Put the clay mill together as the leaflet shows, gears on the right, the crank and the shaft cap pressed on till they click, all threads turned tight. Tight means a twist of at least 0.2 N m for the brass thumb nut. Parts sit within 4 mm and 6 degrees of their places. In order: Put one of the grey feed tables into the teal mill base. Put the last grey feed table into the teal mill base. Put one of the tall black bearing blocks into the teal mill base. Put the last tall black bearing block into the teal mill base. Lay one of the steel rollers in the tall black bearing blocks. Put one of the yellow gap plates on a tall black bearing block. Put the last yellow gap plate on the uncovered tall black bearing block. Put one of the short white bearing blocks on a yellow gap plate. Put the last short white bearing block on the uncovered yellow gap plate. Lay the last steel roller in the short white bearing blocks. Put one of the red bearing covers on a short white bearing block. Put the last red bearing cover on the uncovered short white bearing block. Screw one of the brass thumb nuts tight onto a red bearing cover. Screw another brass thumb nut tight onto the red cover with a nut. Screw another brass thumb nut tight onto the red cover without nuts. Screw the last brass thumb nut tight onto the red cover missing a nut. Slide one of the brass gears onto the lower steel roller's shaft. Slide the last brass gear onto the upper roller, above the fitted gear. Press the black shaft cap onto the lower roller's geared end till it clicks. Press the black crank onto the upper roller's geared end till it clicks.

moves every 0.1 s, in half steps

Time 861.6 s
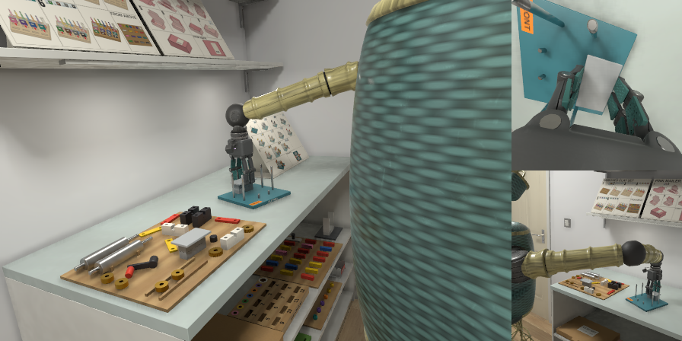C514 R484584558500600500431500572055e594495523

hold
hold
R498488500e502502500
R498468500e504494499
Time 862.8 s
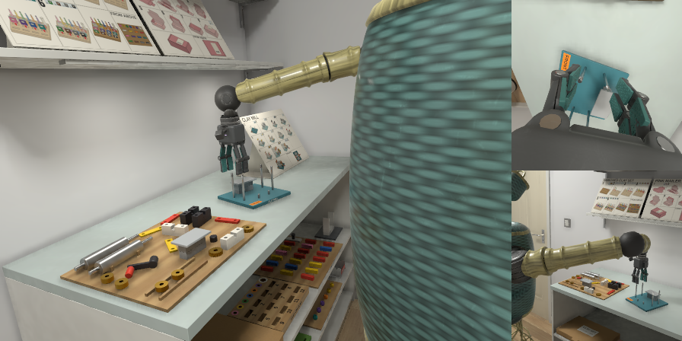C514 R478568533500600501427500569063e594485521

R475504396498494500500e475490494
R473506397498492500500e471490493
R471504395500492500500e465490492
R473506395500494500500e461492491
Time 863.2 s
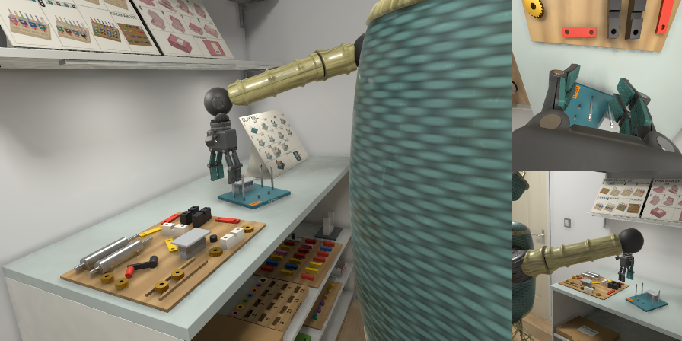C514 R472569511500600501424500565065e588482519

R475506396498494500500e460490488
R475506397498494500500e456490488
R475506397498492500500e452492487
R475506397498492500500e448490484
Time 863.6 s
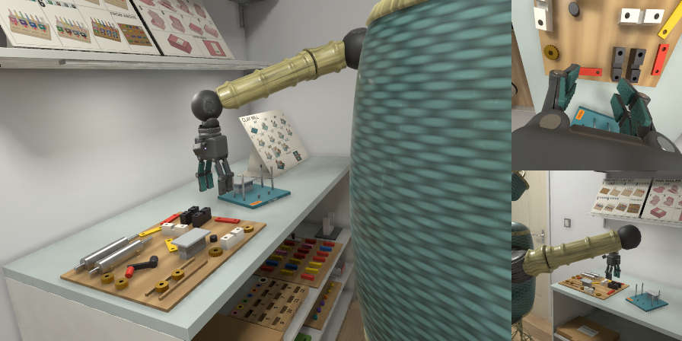C514 R466570488501600501421500561065e578480516

R475506396498494500503e445490481
R473504395500494502500e443496480
R473504395500494502500e441496478
R475506397498494500500e440494476
